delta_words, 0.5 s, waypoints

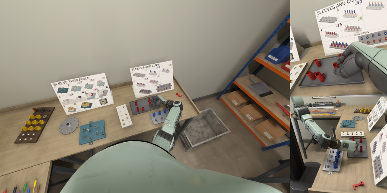R 54 833 569, -78 63 -3, -4 0 100, 4, tips 20 40 149, 21 74 151, 8 53 80, -14 50 72. Base. Head -17 52. Camera 884, 0 79 62, 100 0 0

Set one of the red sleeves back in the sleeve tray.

R down 10 tipaway 0 close 4t500505499i501495499m500500502r500500500 B500500500
